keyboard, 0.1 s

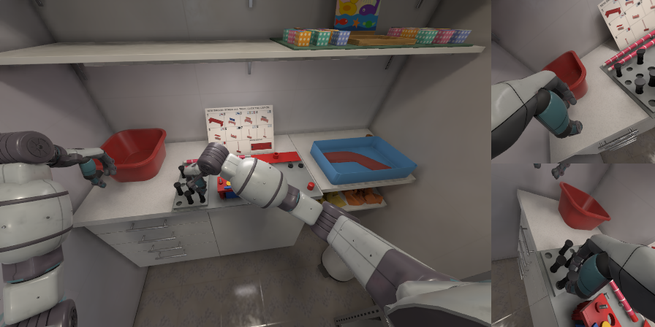R -205 565 461, 0 100 0, -76 0 65, 22, tips 21 34 153, 30 79 155, 5 75 154. L -535 459 430, 0 100 -1, 13 -1 -99, 43, tips 21 -26 153, 30 -89 155, 6 -90 154. Base. Head -8 42. Camera 1551, 0 67 74, 100 0 0

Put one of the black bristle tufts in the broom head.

R> r17 w1 x15 L> x1
